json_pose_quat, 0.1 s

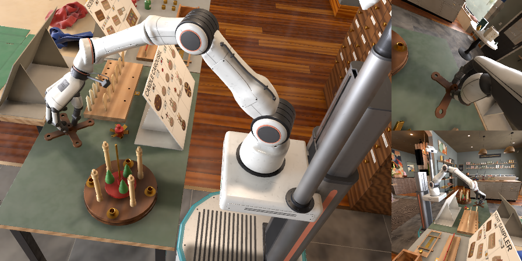R 759 -69 89, 1 0 -100, 70 71 1, 15, tips 21 50 177, 32 90 177, 5 83 174, -14 57 93, -31 56 85. Base. Camera 286 770 1059, 1 -68 -74, -99 -10 9
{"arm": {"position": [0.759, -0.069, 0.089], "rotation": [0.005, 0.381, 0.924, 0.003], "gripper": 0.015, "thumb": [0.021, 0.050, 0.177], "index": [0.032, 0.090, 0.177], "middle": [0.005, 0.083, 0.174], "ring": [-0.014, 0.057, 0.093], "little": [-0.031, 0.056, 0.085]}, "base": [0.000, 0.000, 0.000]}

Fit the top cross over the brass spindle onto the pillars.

{"arm": {"position": [0.749, -0.056, 0.130], "rotation": [0.003, 0.379, 0.925, 0.003], "gripper": 0.000, "thumb": [0.021, 0.060, 0.174], "index": [0.031, 0.084, 0.175], "middle": [0.005, 0.080, 0.172], "little": [-0.030, 0.055, 0.084]}}
